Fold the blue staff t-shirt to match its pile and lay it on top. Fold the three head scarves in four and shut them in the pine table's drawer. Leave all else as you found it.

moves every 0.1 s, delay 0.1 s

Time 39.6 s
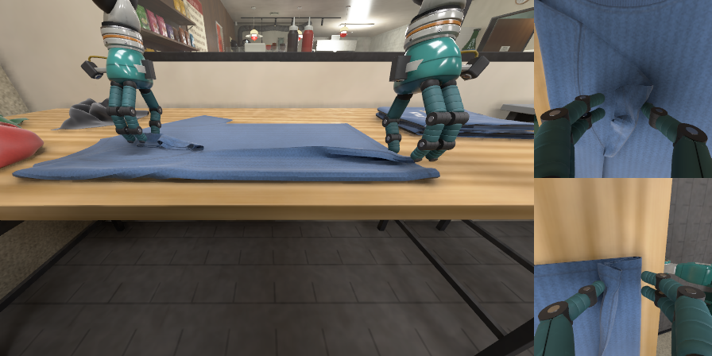C531 R560526323501598481501481402050t500466645i512533647m488533647e616454285 L436526346500599488499512599050t500534646i512467647m488467647e399447291 E500530

R498501496515500500500 L501501497511500500500e487491489
R498501496515500500500 L501502497512500500500
R498501497516500500500 L501502497513500500500
R498502497515500500500 L501502497514500500500
R498502498514500501500 L501501498514500500500
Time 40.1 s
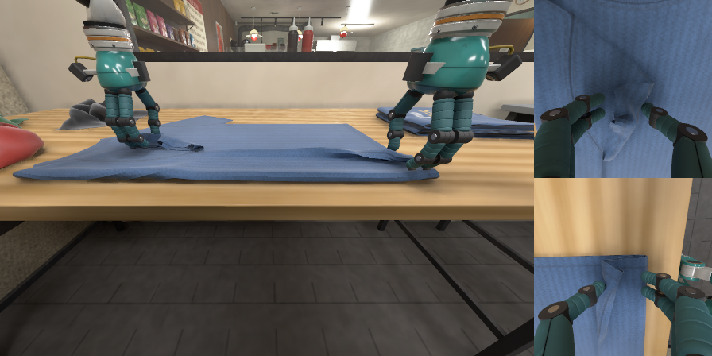C531 R559527322500600508501508400050t500466645i512533647m488533647e621453279 L437527345500600508499492600050t500534646i512467647m488467647e393444286 E500530

R498502500513500501500 L501501500513500500500
R498501505507500500500 L500501506508500500500
R498500510 L500501511
R499500513500500500500e496498505 L500501514
R500500512 L500500513
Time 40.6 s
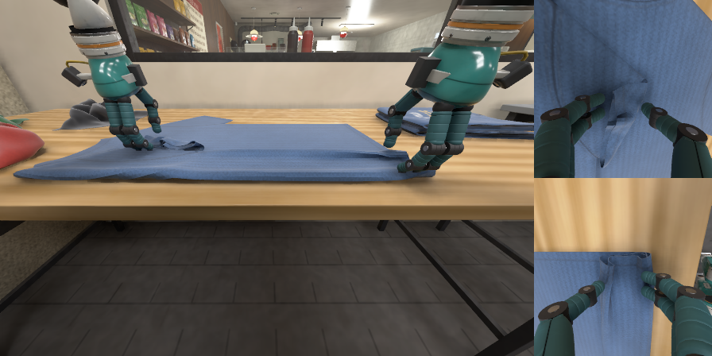C530 R557527324500597526501526403050t500466645i512533647m488533647e623453277 L437528348500597526499474597050t500534646i512467647m488467647e389444283 E500530

R501500512 L499500513
R501501512 L500500513
R500501512 L500500513
R500500512 L500500513e507501506
R500500512 L500501513e509499507
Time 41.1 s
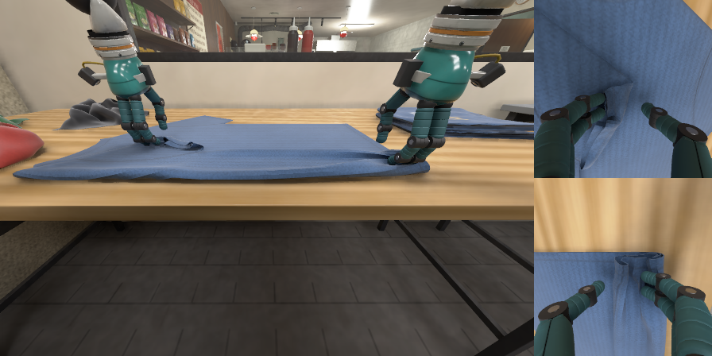C531 R558527331500597525501525403050t500466645i512533647m488533647e621453279 L437528355500597526499474597050t500534646i512467647m488467647e393445286 E500530

R500500512 L500500514e508501506
R500500513 L500500514
R500501513 L499500513
R500502512 L499501512
R500500512 L500500513
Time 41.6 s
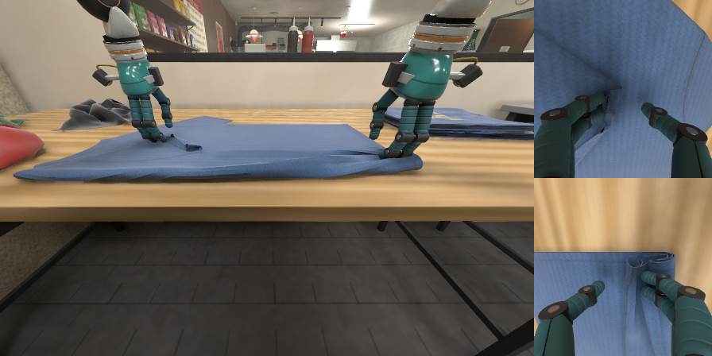C531 R558528338500597525501525403050t500466645i512533647m488533647e618454282 L437528362500597525499475597050t500534646i512467647m488467647e397447290 E500530

R500500512 L500501513
R500501512 L500501514
R499501512 L500501514
R500501512 L500501513
R500499512 L499500512
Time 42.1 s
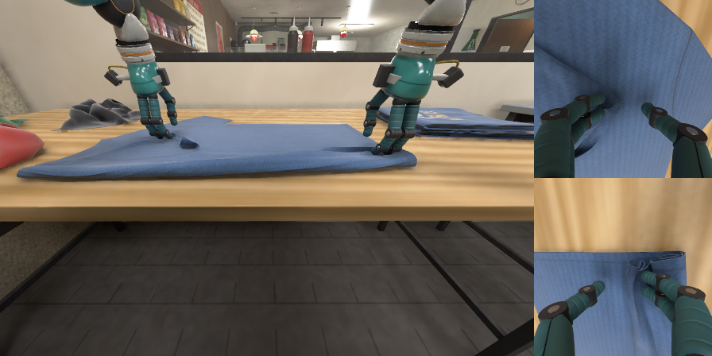C531 R557528345500597525501525403050t500466645i512533647m488533647e616456284 L437529370500597526499474597050t500534646i512467647m488467647e401450293 E500530

R500498512 L500498512
R500494510 L500493510
R500490506 L500489506
R499487504 L500486505
R500487503 L500487503
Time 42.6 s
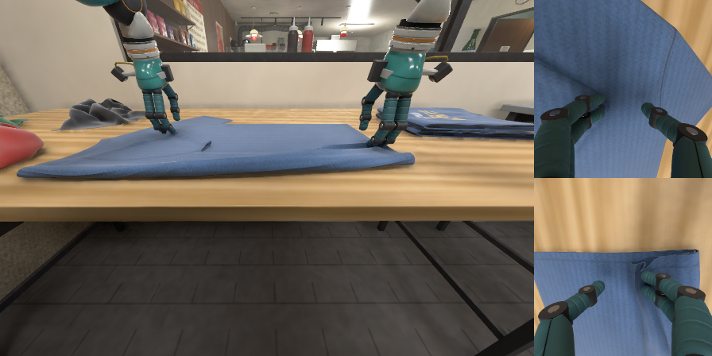C531 R557526350500597525501525403050t500466645i512533647m488533647e613456286 L437526376500597526499474597050t500534646i512467647m488467647e405451296 E500530

R500488502 L500488502
R500487502 L499487502
R500486502 L499486502
R500487501e500492499 L500487501
R500491500e500493499 L500491500
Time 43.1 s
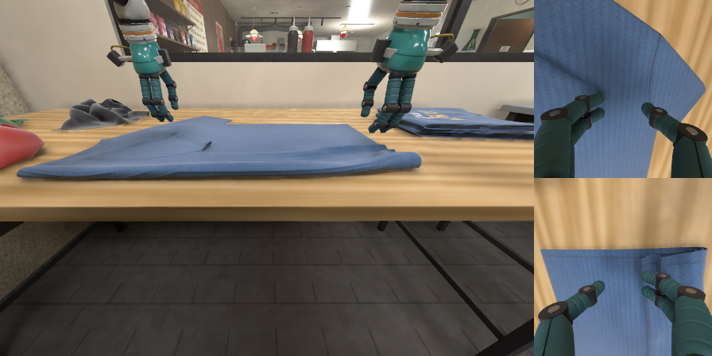C531 R557518351500597526501526403050t500466645i512533647m488533647e613453286 L437518377500597526499474597050t500534646i512467647m488467647e406448296 E500530

R500494500 L500494500
hold
hold
R500500500 L500500500
hold
L500499499
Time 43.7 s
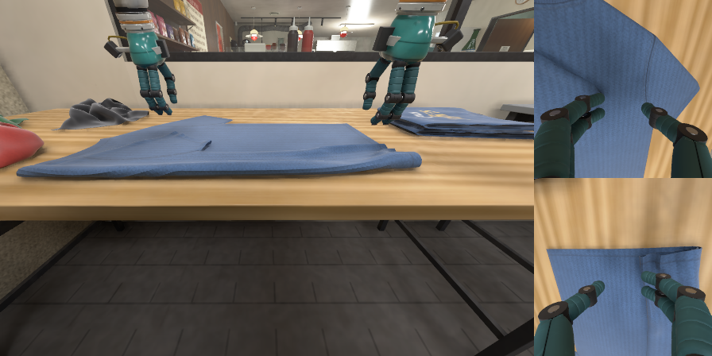C531 R557515351500597526501526403050t500466645i512533647m488533647e613451286 L437515377500597526499474597050t500534646i512467647m488467647e406446295 E500530

R500500499 L499500495
R499500498 L499500488
R498501497 L498501478e484491489
R498502496 L497501470e479487485
R498504496 L497502467
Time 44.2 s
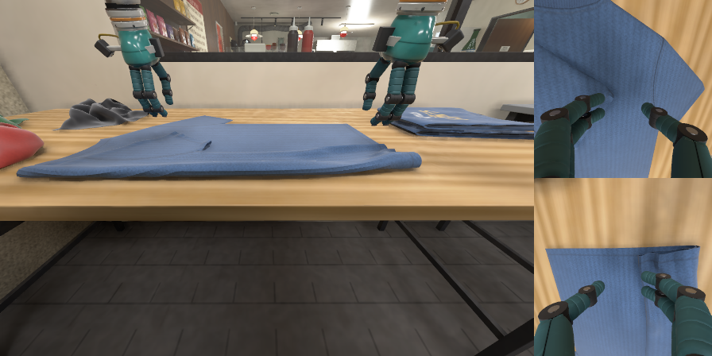C531 R557515350500597526501526403050t500466645i512533647m488533647e613451286 L436516368499597526499474597050t500534646i512467647m488467647e399443290 E500530

R499505496 L498503467
R498506495501500500500 L498503467
R498507495 L498504467
R499508495 L498506468
R500509495 L499508468499499500500
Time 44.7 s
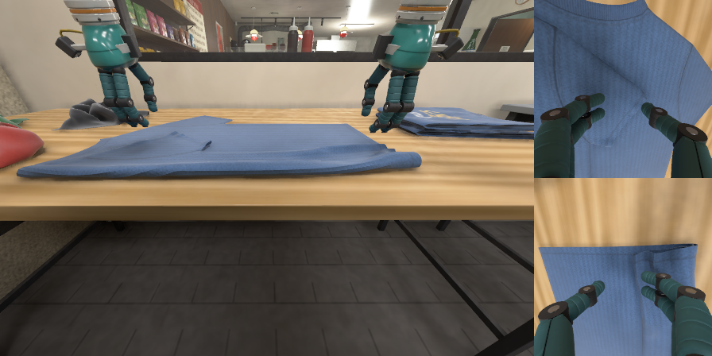C531 R556519348500596527501527404050t500466645i512533647m488533647e614452286 L435518350500596526499474596050t500534646i512467647m488467647e388440280 E500530

R500512495 L500512469
R500513496 L500515473
R500511497 L500514480
R500507498 L500510487e497498496
R500504499 L501505494e499497498
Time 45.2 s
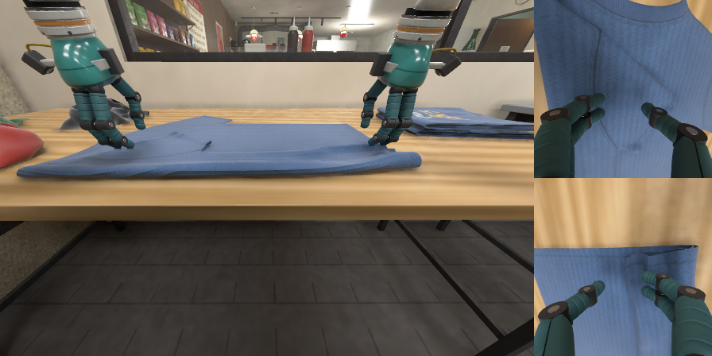C531 R556524346500596526501526404050t500466645i512533647m488533647e615454285 L435524337499597526498474597050t500534646i512467647m488467647e383441276 E500530

hold
hold
hold
R500502500 L499503500
R500504499 L499505499
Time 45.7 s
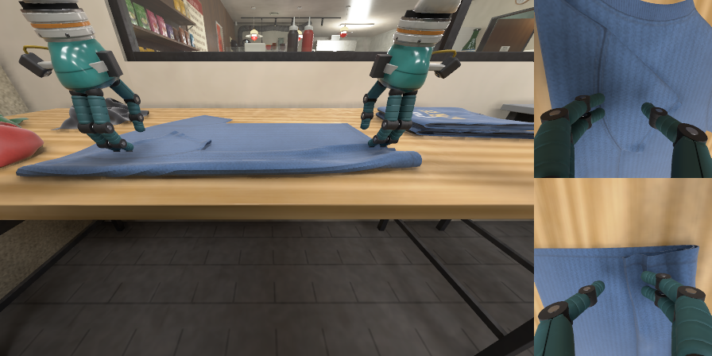C531 R556525346500596527501527404050t500466645i512533647m488533647e615454285 L435525336499597525498475597050t500534646i512467647m488467647e383440276 E500530

R499506497 L499508497500501500500
R499507494499499500500 L499509495501501499500
R499505491 L500506494
R500502488500500500500 L500501494500500500500
R500500487 L500500494
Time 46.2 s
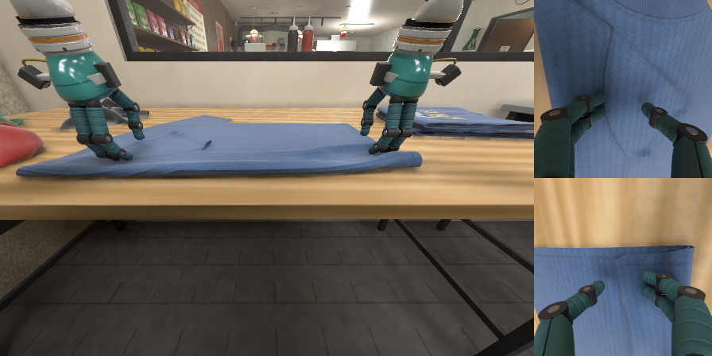C531 R556527342500597526502526403050t500466645i512533647m488533647e615455285 L435528334500597526499474597050t500534646i512467647m488467647e382441275 E500530

R500500487 L500500494
R500500487e504494495 L500500494
R501500486 L500500494
R501499487 L500500494
R501501486 L500500494
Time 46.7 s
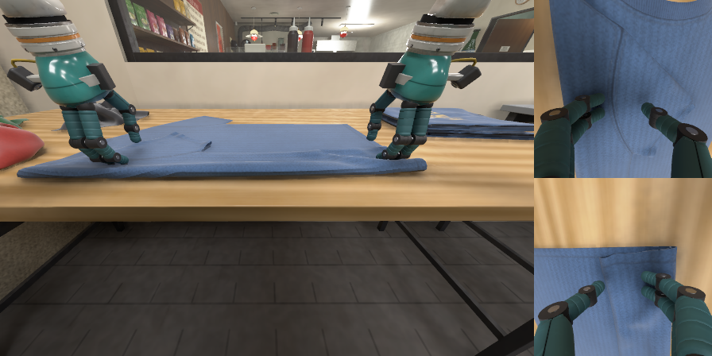C531 R556528335500597526502526403050t500466645i512533647m488533647e618454282 L435528331500597526499474597050t500534646i512467647m488467647e381441273 E500530

R500500487 L500499495
R500500487 L500500495
R500500487 L500500494
R500500487 L501500494
R501499487 L501499494
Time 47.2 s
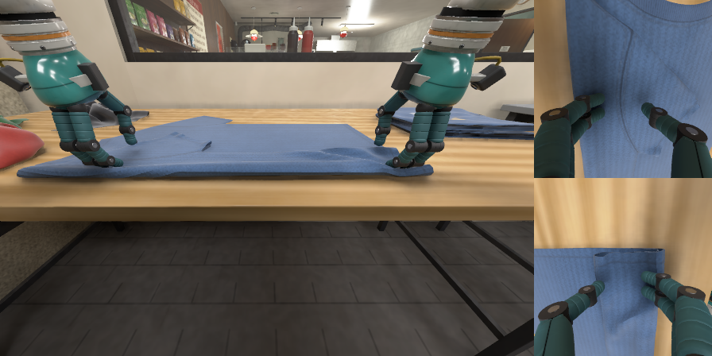C531 R556528328500597526502526404050t500466645i512533647m488533647e621453279 L435528327500597526499474597050t500534646i512467647m488467647e380441272 E500530

R501498488 L500498495
R500494492 L500493497
R500489497 L500489498
R500487500499500500500 L500487499
R500487501 L500487500499500500500
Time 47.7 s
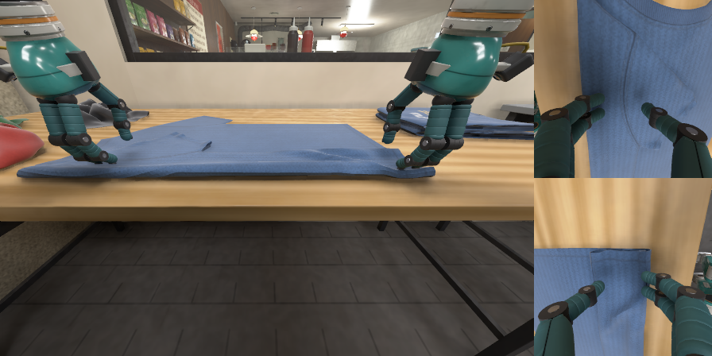C531 R556525323500597526502526403050t500466645i512533647m488533647e622452277 L435525325500597526499474597050t500534646i512467647m488467647e379440270 E500530

R500486502498500500500 L500487502498500500500
R500487503 L500487504498500500500
R500488504498500500500 L500488505498500500500
R500488505 L500488505498500500500
R499488507498500500500 L500488506
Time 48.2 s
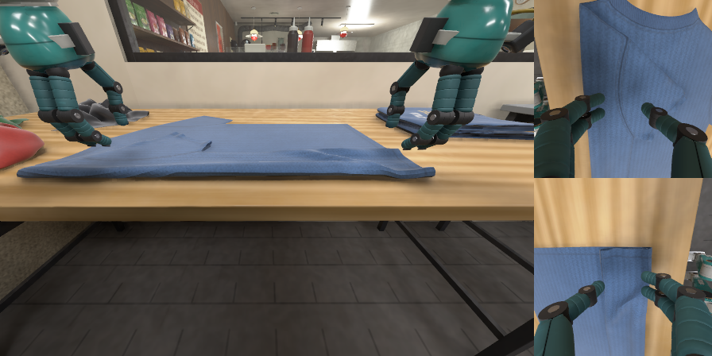C531 R556517325500597523502523403050t500466645i512533647m488533647e622449276 L435518327500597523499477597050t500534646i512467647m488467647e379438269 E500530

R499490507 L500489507499500500500
R500492506 L500492506
R501495504499500500500 L500495504499500500500
R500498502
hold
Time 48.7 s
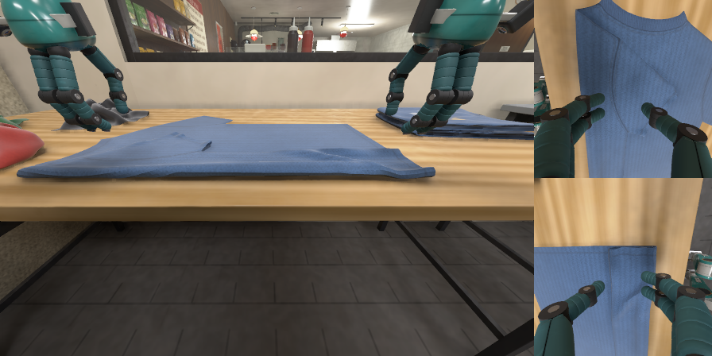C531 R556513328499598520502520402050t500466645i512533647m488533647e621447278 L435513330500598521499479598050t500534646i512467647m488467647e380437270 E500530

hold
hold
B503500500
B513500500
B526500501
R500502504 B539500501
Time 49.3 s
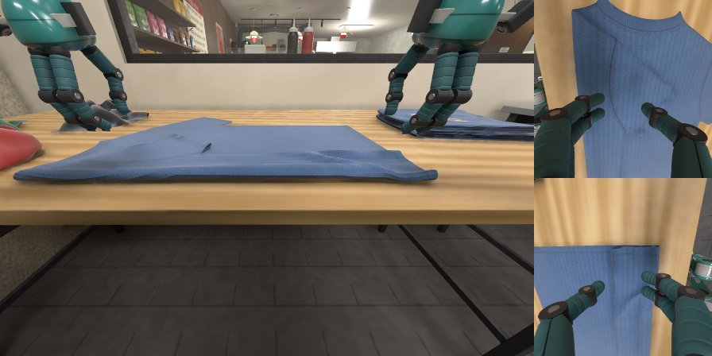C530 R556513328499598521502521402050t500466645i512533647m488533647e621448277 L435513330500598522499478598050t500534646i512467647m488467647e380437269 E500530

B550500501
B557501501
B560501502
B560500502
B557500501
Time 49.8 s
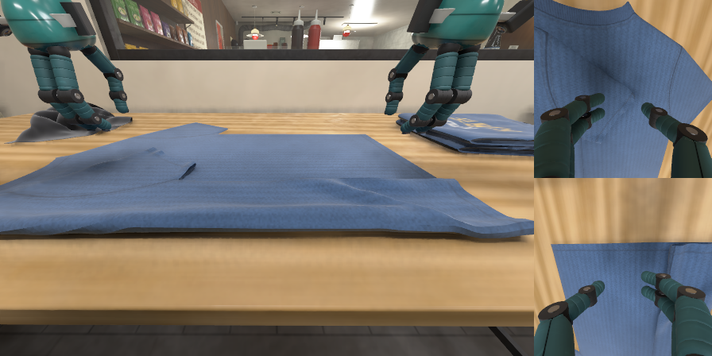C531 R556513328499598520502520402050t500466645i512533647m488533647e621447274 L435513330500598521499479598050t500534646i512467647m488467647e380437267 E500530

B552500501
B542500501
B530500501
B517501500
hold
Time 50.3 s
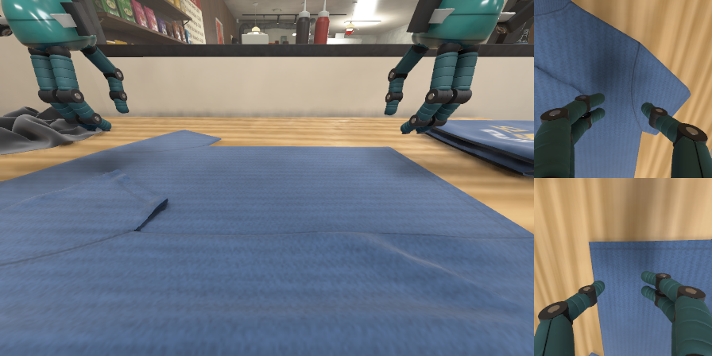C531 R556513328499598520502520402050t500466645i512533647m488533647e621447276 L435513330500598521499479598050t500534646i512467647m488467647e380437268 E500530

hold
hold
hold
hold
hold
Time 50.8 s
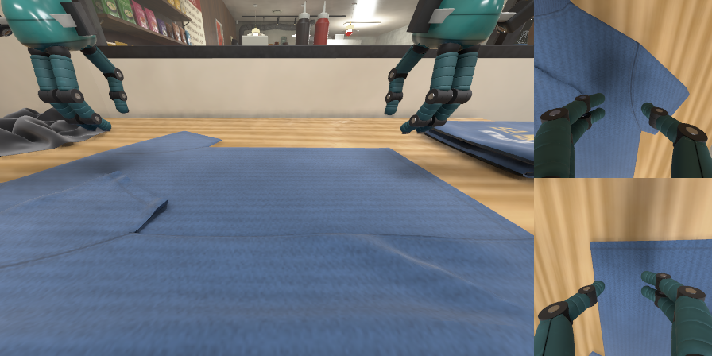C531 R556513328499598520502521402050t500466645i512533647m488533647e620447278 L435513330500598521499479598050t500534646i512467647m488467647e380437270 E500530

hold
R501501501499500500500t500502500i500498500m500497500 L501501505499500500500t500497500i500503500m500503500
R502503504t500505500i500495500m500495500 L501503512t500495500i500505500m500505500
R504506507497500500500m500495500 L502506520497500500500t500495500i500505500m500505500
R505508509496500500500t500505500i500495500m500495500 L503508526496500500500t500495500i500505500m500505500
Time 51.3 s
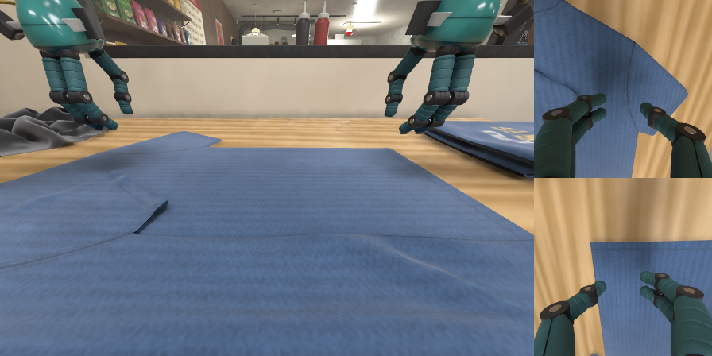C531 R557514329499598518502518402043t500469645i512529647m488529647e620448279 L435515335500598519499481598043t500530646i512471647m488471647e383438274 E500530

R505509510496500500500t500505500i500495500m500495500 L503509529496500500500t500495500i500505500m500505500
R506509510497500500500t500503499i500497499m500497499 L503509530497500500500t500492498i500506499m500506499
R506509509496500500500t500513497i500490498m500490498 L503509530497500500500t500497500i500503500m500503500
R505509509496501500500t500504499i500497499m500497499 L503508529496500500500t500493498i500506499m500506499
R505508510496501500500t500510497i500492498m500492498 L503508529496500500500t500502501i500499500m500499500
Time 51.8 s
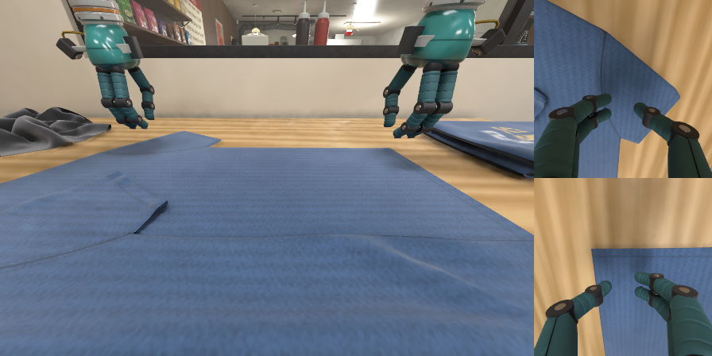C531 R560519334499599511502511401026t500479644i512522645m488522646e619451281 L437519349500599512499488599030t500524645i512477646m488477646e391442284 E500530

R506508510496500500500t500495502i500503501m500503501 L503509530497500500500i500499500m500499500
R506509510497500500500 L502509529497500501500
R506508510497500499500 L503509529496500501500
R505508509496500500500 L503509530496500500500
R505508509496500500500 L502508529497500500500
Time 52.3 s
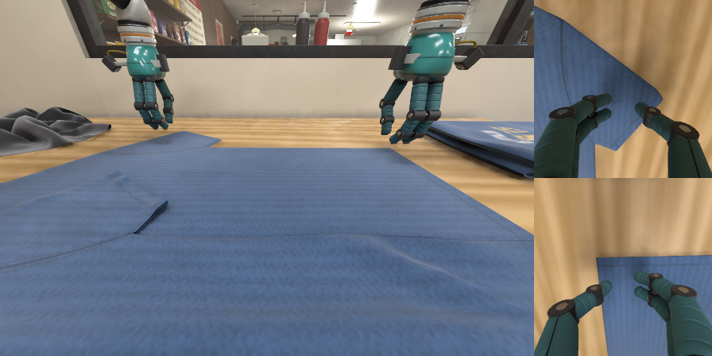C531 R563523339500600504501504400030t500476645i512523646m488523646e616454284 L438524366500600503499497600031t500525646i512477646m488477646e406449296 E500530

R504506508 L501507522498500501500
R502504505499500500500 L501504514499500500500
hold
L500500502
R500500500
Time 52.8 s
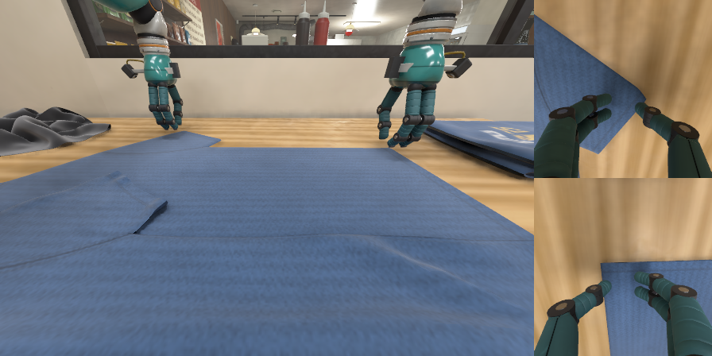C531 R564526342500600500501500400031t500475646i512523646m488524646e614456286 L439526374501600500499500600032t500525646i512477646m488477646e420457302 E500530

hold
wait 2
R500501501 L499502500
R500503501 L500504501
R501506502 L500506502
R501507502 L500506502500500501500
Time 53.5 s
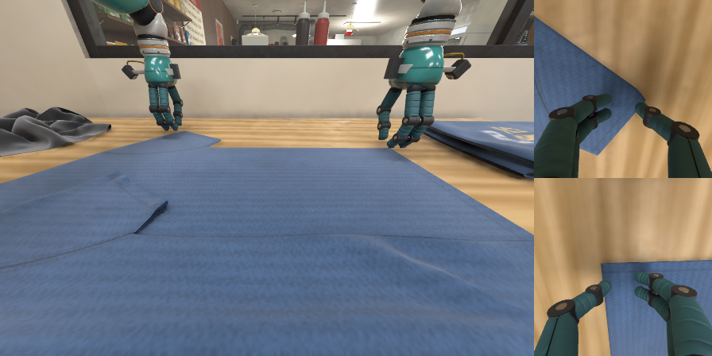C531 R564527342500600500501500400031t500475646i512524646m488524646e613456287 L439527375500600500499500600032t500525646i512477646m488477646e421458303 E500530

R501507502499501500500 L500507502
R501507502 L501508502
R501506502 L500506502
R501504502 L500504501
R501502501
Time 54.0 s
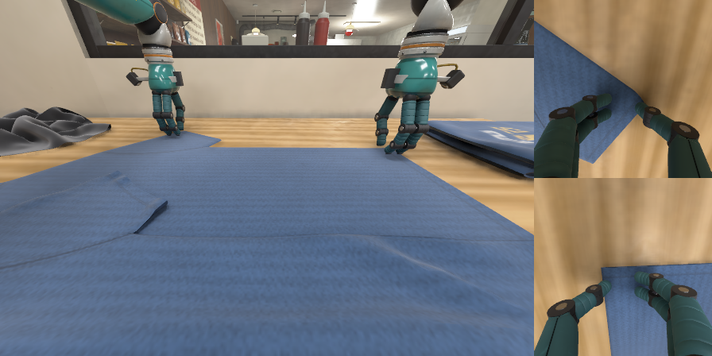C531 R565531343500600499500499400031t500475646i512524646m488524646e613458287 L439531376499600500499500600032t500525646i512477646m488477646e423460303 E500530

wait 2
L500500500
R500501500 L500501500
R500503500 L500503500
R500504500 L500504500
R500503500 L500504500
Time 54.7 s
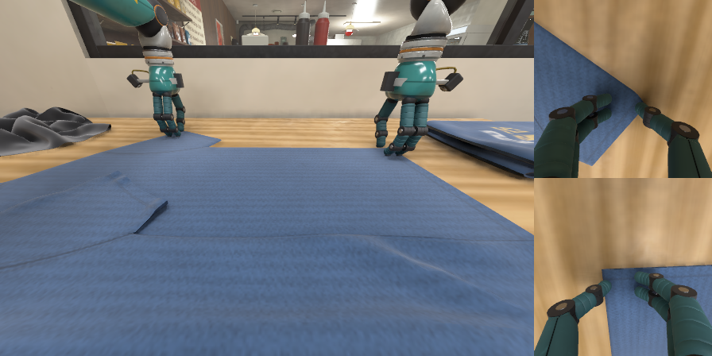C531 R565532344500600500500500400031t500475646i512524646m488524646e613459287 L439531376499600500499500600032t500525646i512477646m488477646e423461303 E500530

R499503500 L500504500
R499504500 Li500499501m500499501
R500504500i500501501
hold
Rm500501501
Lt500499500m500498501
Ri500502501 Li500498501
Rm500502501
Rt500504500i500497501m500497501 Lt500496500i500503501m500503501
R500504499t500505500i500496501m500496501 L500504499t500495500i500505500m500504500
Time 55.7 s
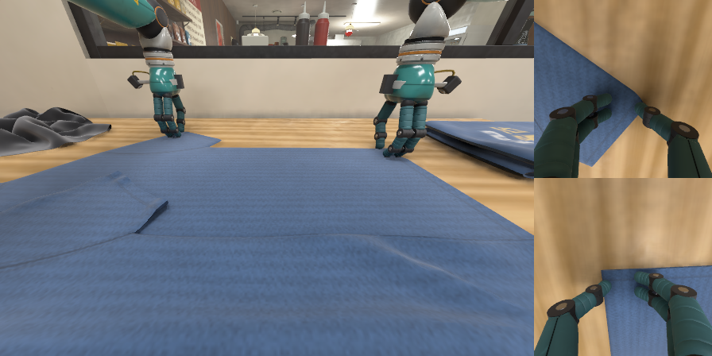C530 R565532344500600499500499400031t500475646i512523646m488523646e612459288 L439532376500600500499500600031t500525646i512477646m488477646e424461304 E500530

R500504498t500505500i500496500m500495500 L500504498t500495500i500505500m500505500
R500504497t500505500i500495500m500495500 L500504498t500495500i500505500m500505500
R500503497t500505500i500495500m500495500 L500504498t500495500i500505500m500505500
R500503498t500505500m500495500 L500504498t500495500i500505500m500504500
R500503498t500505500i500496500m500495500 L500504497t500495500i500505500m500504500
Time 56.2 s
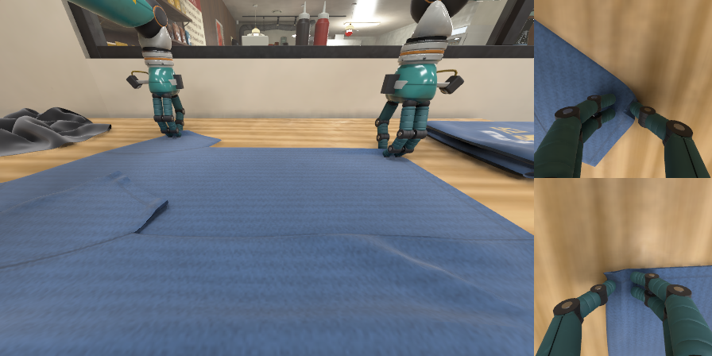C530 R565532342500600499500499400018t500482646i512517646m488517646e613459287 L439532375499600500499500600018t500518646i512483646m488483646e421460303 E500530

R500503497t500505500i500496500m500495500 L500504497t500495500i500505500m500504500
R500504497t500505500i500496501 L500503497t500495500i500504500m500504500
R500503498t500505500i500497501m500496501 L500503497t500495500i500504500m500504500
R500503498t500505500i500497501m500496501 L500504497t500495500i500504500m500504500
R500504497t500506499i500496500m500496500 L500504497t500495500i500504500
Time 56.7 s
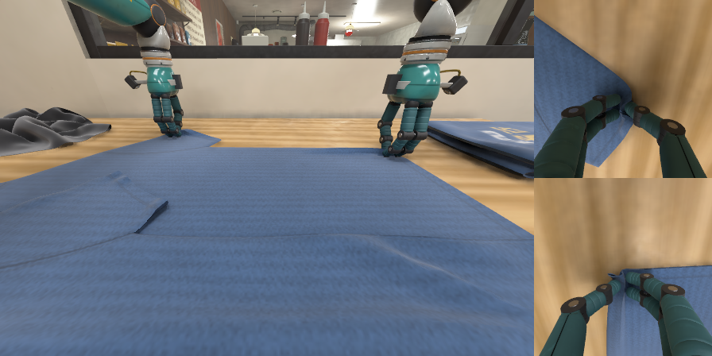C530 R565532341500600500500500400005t500489646i512511646m488511646e614459286 L439532373499600501499499600005t500510645i512489646m488489646e419459302 E500530

R500504497t500506499i500495500m500495500 L500504497t500495500i500504500m500504500
Rt500502499m500495500 Lt500495500i500504500
Ri500495500m500495500 Lt500499500i500504501m500504501
R501504499i500495500m500499500 Lt500500499i500505500m500504500
Ri500494500 Lt500500499i500506499m500505500
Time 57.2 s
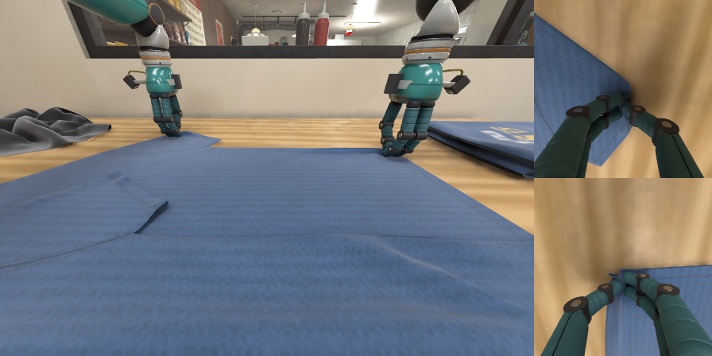C530 R565532340500600500500500400001t500489647i512507647m488507647e615459286 L439532372499600501499499600000t500506646i512492647m488492647e417459302 E500530

R500504500500500499500i500499499m500498499 Li500504499m500506499
Rt500516492i500490495m500489495 Li500501500m500506500
Rt500528484i500481489m500479489 Lt500492496i500506497m500505497
R501504501t500535476i500474484m500473484 Lt500479489i500516492m500515492
Ri500474485 Lt500469480i500525486m500523486
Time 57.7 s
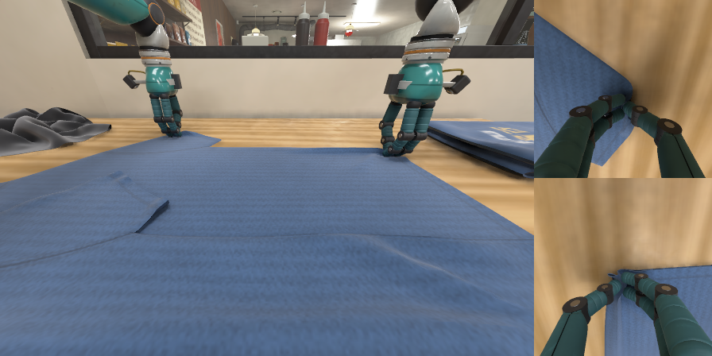C530 R565532340500600500500500400000t500490646i512505646m488506646e615459286 L439531372500600500499500600000t500509646i512495647m488496647e417458302 E500530

Ri500476486m500475486 Lt500467477i500526484m500526484
Rt500533478
Lt500468478m500525485
R501501500 L500502499
R501498499 L500498498499500500500
R501495498501499501500 L500492497500499499500
R500491497504499501500 L500484494503499499500
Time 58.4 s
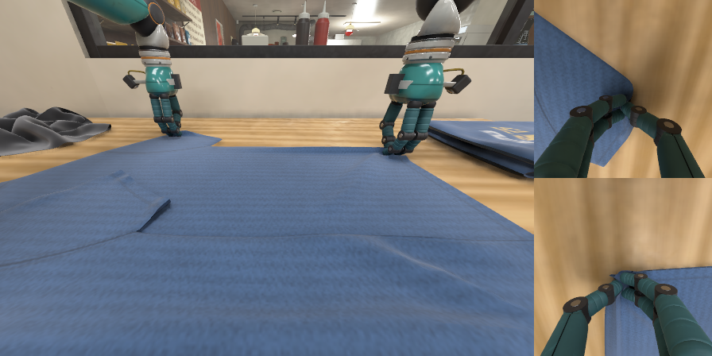C531 R565532339501600500501500400000t500491645i512504646m488504646e615458285 L439531371499600500499500600000t500507645i512496646m488496646e417458302 E500530

R500490495506500500500 L500480491505500500500
R500492495507500500500 L500480489505500500500
R500494495506500500500 L500482488504500500500
R500495495505500500500 L500482488504500500500
R500495496505500500500 L500483488505500500500
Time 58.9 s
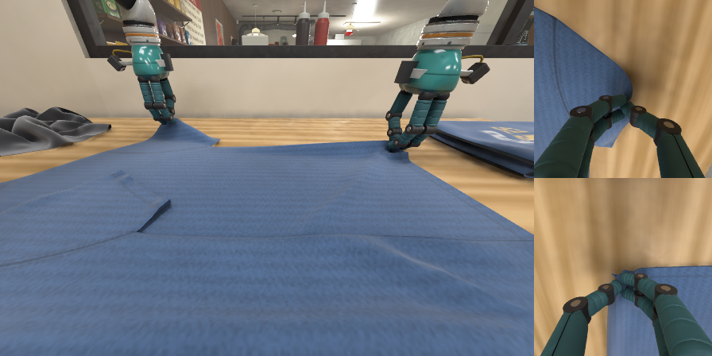C531 R565527337500600510501510401000t500491645i512504646m488504646e619455281 L439522366500600508499492600000t500507645i512496646m488496646e407449296 E500530

R500495495505500500500 L500482487505500500500
R500496495505500501500 L500483486504500500500
R500496495505500501500 L500483487504500500500
R500497495505500500500 L500484486504500500500
R501497496505500500500 L500484485505500500500
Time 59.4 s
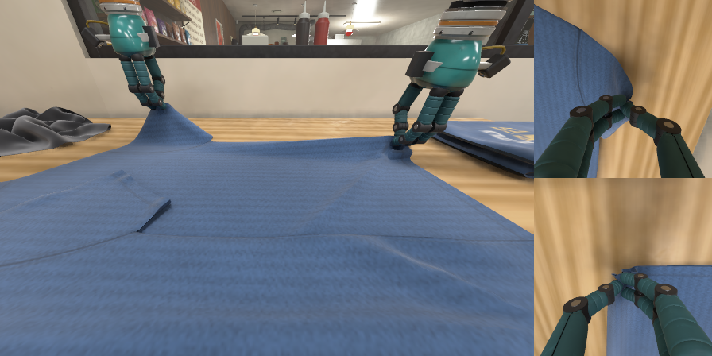C531 R565525335499598520501520402000t500491645i512504645m488504646e623454276 L439512359500599517499483599000t500506645i512496646m488496646e397442289 E500530

R501497496505500500500 L500486484505500500500
R500498495506500500500 L501487483505500500500
R500498495506500500500 L500488482505500500500
R500498495506500500500 L500488482505500500500
R500498495505500500500 L500488481505500500500e488492484
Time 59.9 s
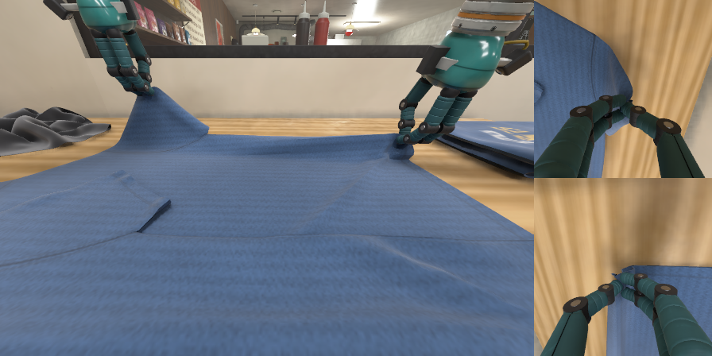C531 R565523333499595530501530405000t500491645i512504645m488504645e626452272 L439504350499596527499473596000t500506645i512496646m488496646e389437280 E500530

R500498495505500500500 L500489481505500500500e489492484
R500499495505500500500 L501490481505500500500e489494484
R500499495505501500500 L501492480504500500500e489497485
R500498495505500500500 L500492480504500500500e489496484
R500499496505500500500 L500492480505500500500
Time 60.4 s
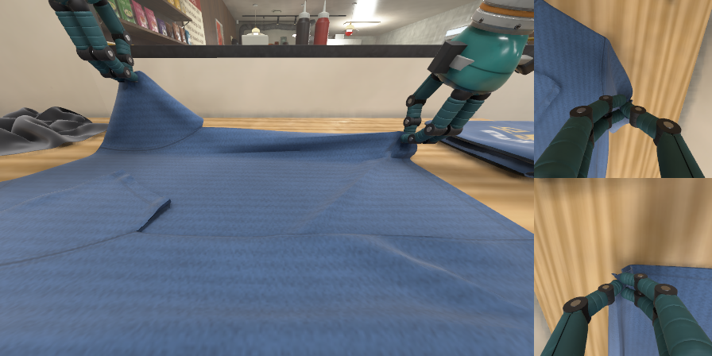C531 R565522330499592540501540408000t500491645i512504645m488504645e628452269 L440498340499593537499463593000t500506645i512496646m488496646e383433271 E500530

R501500496505500500500 L500493479505500500500
R501500495505500500500 L500494479505500500500
R500499496505500500500 L500495482504500500500
R500499498 L500497487502500500500
R500500499502500500500 L500499493501500500500
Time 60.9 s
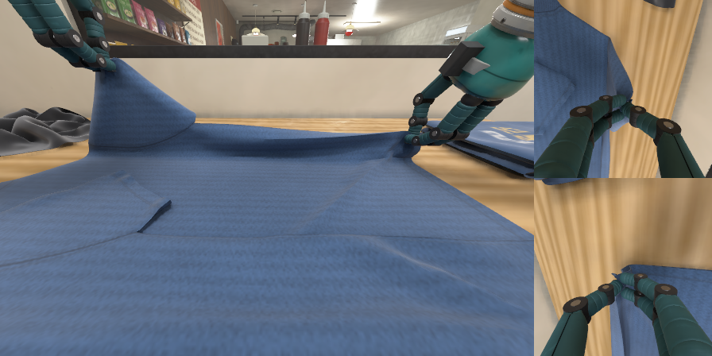C531 R565521328499587549501549413000t500491645i512504645m488504645e630452265 L440494329499589546498454589000t500506645i512496646m488496646e377433263 E500530

L500500497
hold
hold
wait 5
L500500501 B499500500
R500500502 L500500502 B498500500
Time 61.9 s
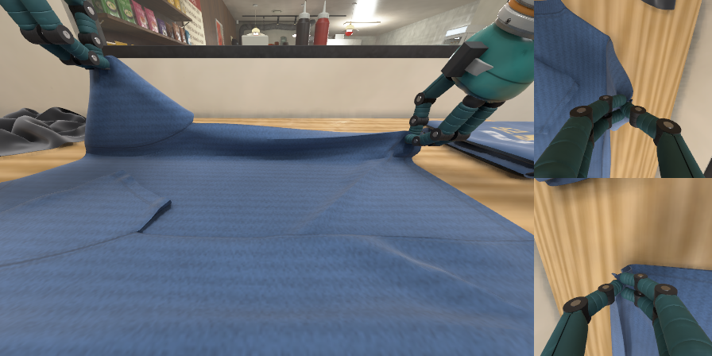C531 R565521328499587550501550413000t500491645i512504645m488504645e630452265 L440494327499589546498454589000t500506645i512496646m488496646e377433261 E500530

R500500503 L500500503 B497500500
R500500505 L500500505 B495500500
R500500507 L500500506 B494500500
R500499507 L500500507 B493500500
R500500509 L500500509 B491500500
